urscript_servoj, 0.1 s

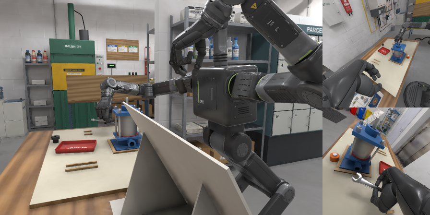R joints 69 59 -57 93 106 -69 -38, 496 -247 79, -4 11 -99, 41 91 8, 2, tips 18 34 106, 18 57 108, 6 44 64, -10 42 57, -22 41 52. L joints 109 78 -60 98 125 -95 8, 360 331 343, -22 -31 -93, -82 58 0, 14, tips 15 -32 125, 24 -62 125, 6 -61 125, -10 -40 66, -21 -39 59. Torso joints 246. Base. Camera 660 886 343, -36 -92 -16, -93 37 1
servoj([1.2007, 1.0324, -0.9998, 1.6206, 1.8522, -1.2128, -0.6670]) # right
rq_move(250) # right
set_thumb([0.018, 0.034, 0.106]) # right
set_index([0.018, 0.057, 0.108]) # right
set_middle([0.006, 0.044, 0.064]) # right
set_ring([-0.010, 0.042, 0.057]) # right
set_little([-0.022, 0.041, 0.052]) # right
servoj([1.8984, 1.3574, -1.0557, 1.7123, 2.1795, -1.6629, 0.1380]) # left
rq_move(217) # left
set_thumb([0.015, -0.032, 0.125]) # left
set_index([0.024, -0.062, 0.125]) # left
set_middle([0.006, -0.061, 0.125]) # left
set_ring([-0.010, -0.040, 0.066]) # left
set_little([-0.021, -0.039, 0.059]) # left
set_torso([0.246])
set_base([0.000, 0.000, 0.0000])

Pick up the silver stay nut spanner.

servoj([1.1904, 1.0553, -1.0148, 1.6772, 1.7589, -1.1187, -0.4588]) # right
rq_move(255) # right
set_thumb([0.018, 0.037, 0.104]) # right
set_index([0.019, 0.055, 0.106]) # right
set_middle([0.006, 0.045, 0.064]) # right
set_ring([-0.011, 0.042, 0.057]) # right
set_little([-0.021, 0.041, 0.052]) # right
rq_move(216) # left
set_middle([0.006, -0.062, 0.125]) # left
set_base([0.000, 0.000, 0.0001])
